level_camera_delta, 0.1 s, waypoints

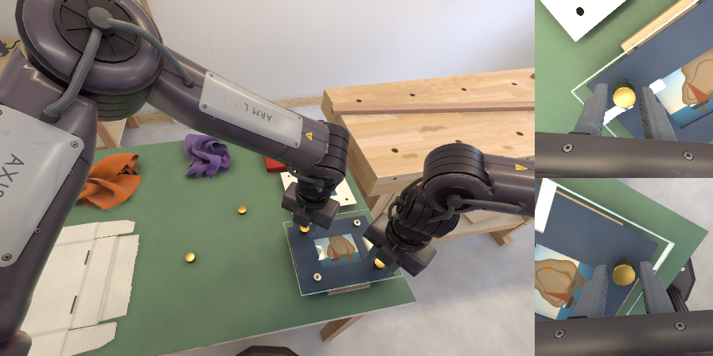R 246 541 210, 0 100 0, 67 0 -75, 31. L 89 541 296, 0 100 0, 86 0 -52, 31. Base. Head 2 50. Camera 602, 0 77 64, 100 0 0

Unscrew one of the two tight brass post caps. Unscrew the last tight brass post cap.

R500499500500585499500 L501500500500585499500 B500500500 E497500
